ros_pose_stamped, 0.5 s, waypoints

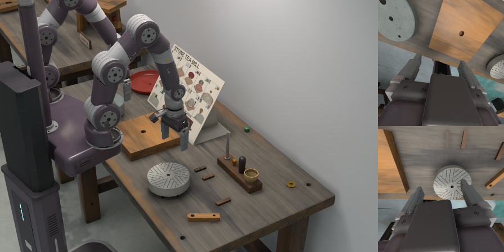R 327 -257 165, 0 0 -100, 0 -100 0, 94. L 339 94 219, 0 0 -100, 0 -100 0, 94. Base. Camera -836 -1579 1395, 57 61 -55, 73 -68 0
right_pose: {position: {x: 0.3267, y: -0.2574, z: 0.1649}, orientation: {x: -1.000, y: 0.000, z: 0.002, w: 0.001}}
right_gripper: {position: 0.0940}
left_pose: {position: {x: 0.3387, y: 0.0942, z: 0.2188}, orientation: {x: -1.000, y: 0.000, z: 0.001, w: 0.001}}
left_gripper: {position: 0.0940}
base: {forward: 0.0000, left: 0.0000, turn_left: 0.000}

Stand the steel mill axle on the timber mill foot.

right_pose: {position: {x: 0.3236, y: -0.2548, z: 0.1665}, orientation: {x: -1.000, y: 0.000, z: 0.000, w: 0.000}}
left_pose: {position: {x: 0.3354, y: 0.0969, z: 0.2195}, orientation: {x: -1.000, y: 0.000, z: 0.000, w: -0.001}}
base: {forward: 0.0161, left: -0.0196, turn_left: 0.050}
